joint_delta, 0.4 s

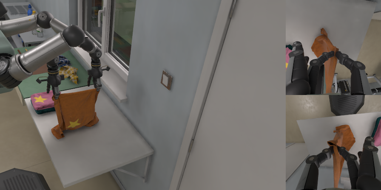R joints 127 21 -118 141 -63 15 118, 329 -131 1079, -1 -14 -99, 8 99 -14, 0, tips 0 -4 142, 23 87 141, 0 8 150, -23 78 145. L joints 113 -18 -128 59 -49 42 -97, 585 -153 1080, -1 -15 -99, -8 -99 15, 0, tips 0 14 143, 23 -87 141, 0 -3 146, -23 -78 145. Torso joints 833. Base. Camera -155 -1448 2049, 55 63 -55, 80 -59 12

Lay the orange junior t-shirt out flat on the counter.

R499491504496500503506501t500520488i500502499m500456467 L501508503509501496499500t500477488i500498499m500535473r500500500 B496449499
